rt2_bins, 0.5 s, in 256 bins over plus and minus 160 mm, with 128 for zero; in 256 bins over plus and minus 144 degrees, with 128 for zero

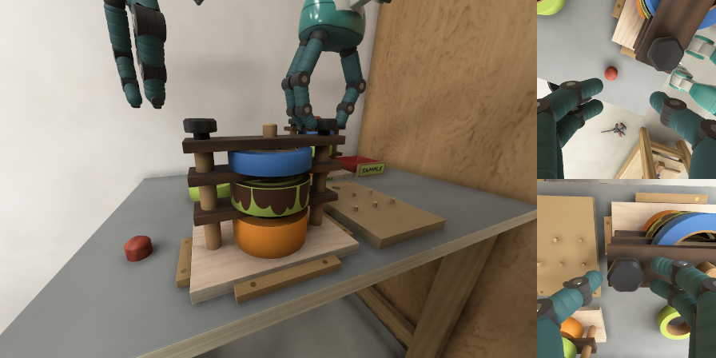R 404 -226 1012, 0 0 -100, 0 100 0, 45, tips 0 -32 146, 12 31 147, -12 30 147. L 441 -9 1039, 0 1 -100, -96 -27 0, 45, tips 0 31 146, 12 -30 146, -12 -31 146. Base. Head -25 18. Camera 188 -39 1010, 86 -39 -32, -42 -91 0

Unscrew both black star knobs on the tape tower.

0 128 128 128 128 128 128 163 128 128 128 128 128 128 128 128 128 111 99 135 128 128 77 165 128 128 128 128 128 128 128 128 128 128 128 128 128 128
